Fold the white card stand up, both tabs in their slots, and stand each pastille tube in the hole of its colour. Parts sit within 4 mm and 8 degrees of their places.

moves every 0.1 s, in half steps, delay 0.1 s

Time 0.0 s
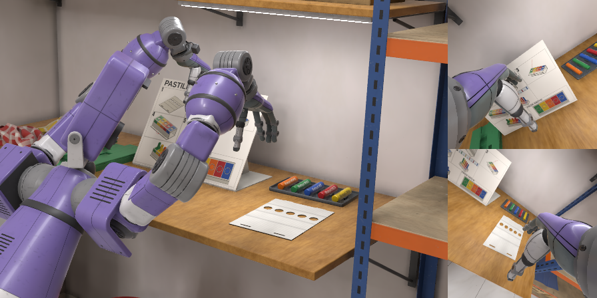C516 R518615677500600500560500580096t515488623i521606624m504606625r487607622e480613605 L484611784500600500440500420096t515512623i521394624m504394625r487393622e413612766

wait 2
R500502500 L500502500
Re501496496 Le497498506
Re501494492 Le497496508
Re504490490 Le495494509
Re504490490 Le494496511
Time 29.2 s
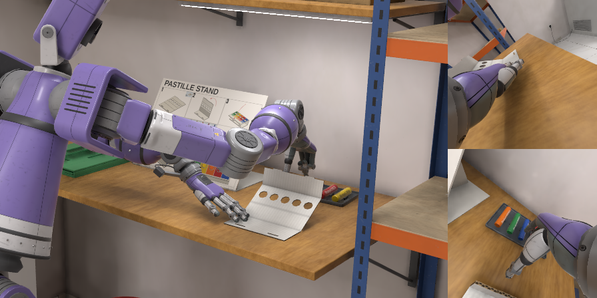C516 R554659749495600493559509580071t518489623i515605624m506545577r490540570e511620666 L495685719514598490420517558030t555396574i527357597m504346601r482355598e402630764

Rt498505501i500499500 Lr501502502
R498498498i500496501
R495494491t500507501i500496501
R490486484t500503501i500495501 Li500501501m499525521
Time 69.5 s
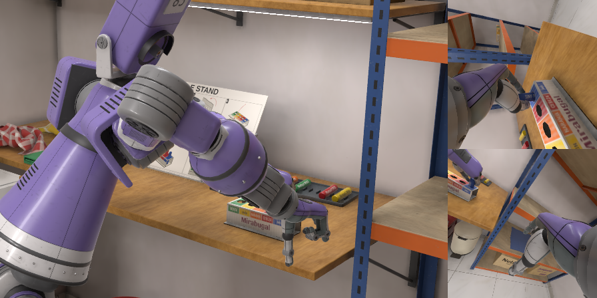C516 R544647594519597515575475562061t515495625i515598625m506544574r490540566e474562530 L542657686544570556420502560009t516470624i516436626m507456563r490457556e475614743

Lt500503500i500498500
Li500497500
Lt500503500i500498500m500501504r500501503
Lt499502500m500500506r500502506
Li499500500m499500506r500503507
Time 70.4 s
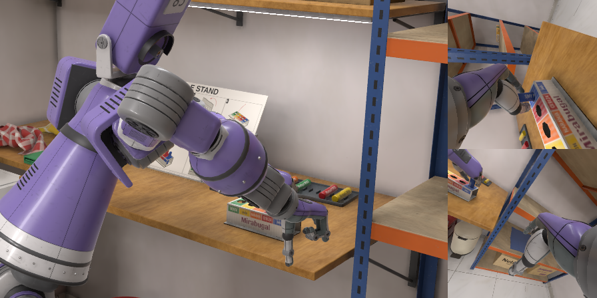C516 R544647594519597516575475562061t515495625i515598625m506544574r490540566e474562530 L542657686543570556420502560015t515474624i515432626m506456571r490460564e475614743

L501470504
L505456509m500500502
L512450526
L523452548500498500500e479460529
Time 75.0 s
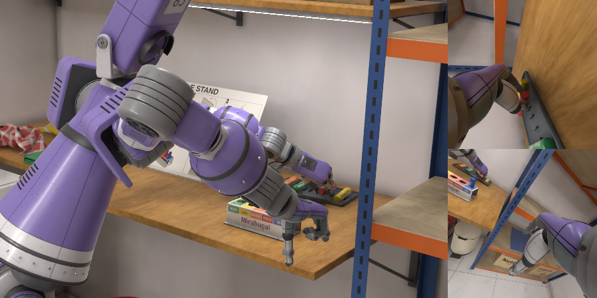C516 R544647594519597516575475562061t515495625i515598625m506544574r490540566e474562530 L574669752537572559415500552008t515470624i515439626m507456567r490460559e466612751

L467420454462488508500t500492498m500499498r500499499e480446523
L462414448450482512500t500490497i501509497r500499499
L456416443441480515500t501488497i502511497m500499499
L455420440437480515500t501486496i502513496r500499499
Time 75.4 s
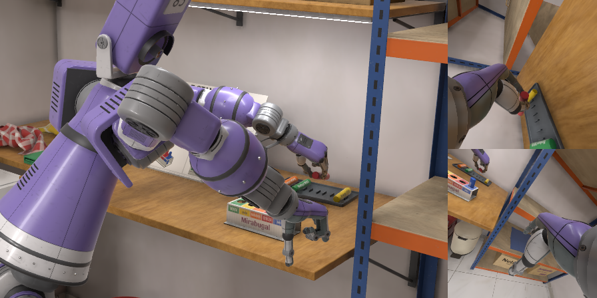C516 R544647594519597516575475562061t515495625i515598625m506544574r490540566e474562530 L567654742529586543411508544008t515470624i515439625m507455564r490458557e462602756

L455438440437480515500t501485496i502514495m500500499r500499499
L454452442437478515500t502484495i503516494
L452468442437478517500i503516494
L453484440437478517500e470504514
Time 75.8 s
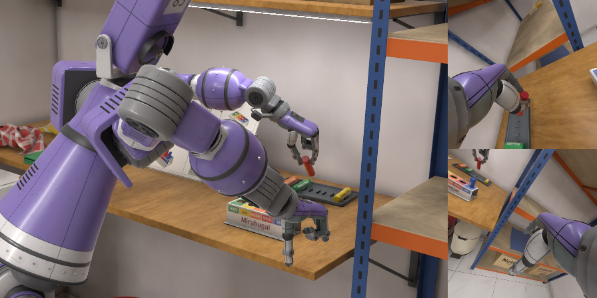C516 R544647594519597516575475562061t515495625i515598625m506544574r490540566e474562530 L557641728516599505404515525007t515470624i516440625m507455563r490457556e456598759

L455494440437480515500
L452498442435478514500
L452500442437480515500
L454500442441482513500
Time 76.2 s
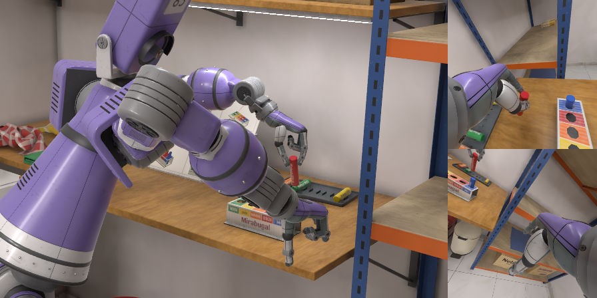C516 R544647594519597516575475562061t515495625i515598625m506544574r490540566e474562530 L547638714509593463401511504007t515470624i516440625m507455563r490457556e449601762

L459504439450484512500t501485496i501514496
L464510442462486508500t501487496i501512496
L474514447475492504500t501489497i502511497
L481514455488496502500t501494499i501507498
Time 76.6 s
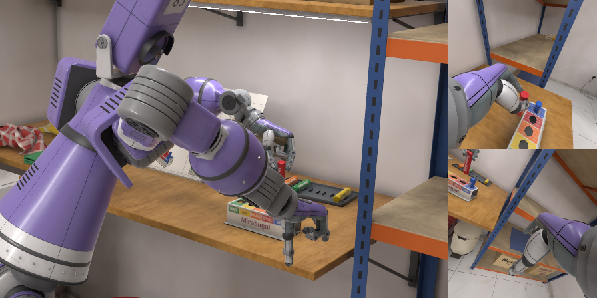C516 R544647594519597516575475562061t515495625i515598625m506544574r490540566e474562530 L538638701508575434401502489007t515469624i515439625m507455563r490457556e442606763

L489512464494500501500
L492510474
L496506485i501506498m500500501r500500501e506494499
Le502496500
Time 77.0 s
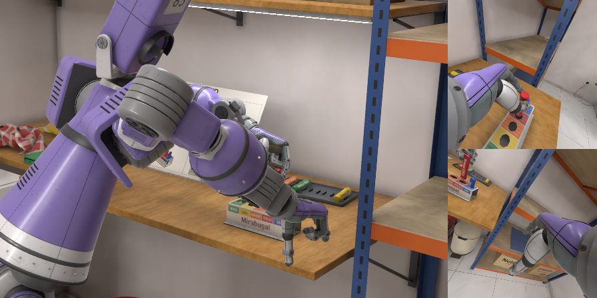C516 R544647594519597516575475562061t515495625i515598625m506544574r490540566e474562530 L536640693509570430401500488008t515470624i515439626m507455563r490457556e442608763

Lt500494498
Lm500500501
Lt500493498
Li501507498
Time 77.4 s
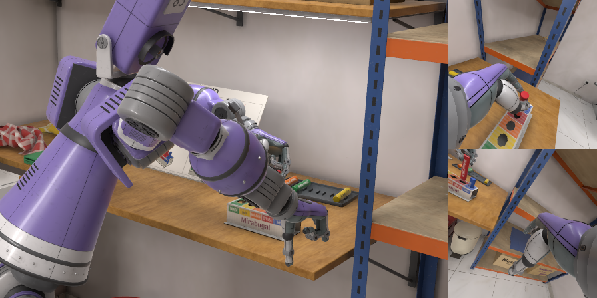C516 R544647594519597515575475562061t515495625i515598625m506544574r490540566e474562530 L535641692509570429401500488008t515470624i516439625m507455564r490457557e443608763

hold
hold
L500504500504500501500m500500499
L502508498506500503500
L503512496506500503500
